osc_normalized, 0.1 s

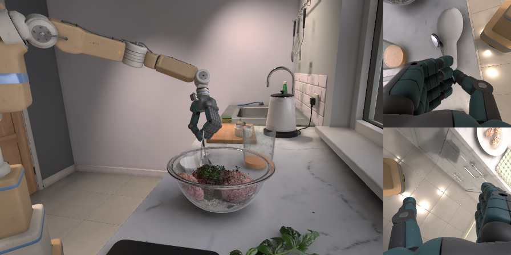R 651 -253 208, 30 31 -90, 95 -13 28, 156, tips 0 -96 181, 43 93 184, 14 93 184, -14 93 184, -43 93 184. L 224 804 83, 38 -21 -90, -78 -59 -19, 0, tips 0 24 180, 43 3 173, 14 3 173, -14 3 173, -43 3 173. Camera 1054 293 351, -86 46 -23, 48 88 -4

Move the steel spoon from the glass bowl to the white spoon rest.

[0.002, 0.002, -0.001, 0.000, 0.000, 0.000, -1.00, 0.000, 0.000, 0.000, 0.000, 0.000, 0.000, 0.000, 0.000, 0.000, 0.000, 0.000, 0.000, 0.000, 0.000, 0.000, 0.004, 0.008, -0.001, -0.018, 0.057, 0.063, 1.00, 0.000, 0.000, 0.000, 0.000, -0.007, 0.002, 0.000, -0.007, 0.002, 0.000, -0.007, 0.002, 0.000, -0.007, 0.002]
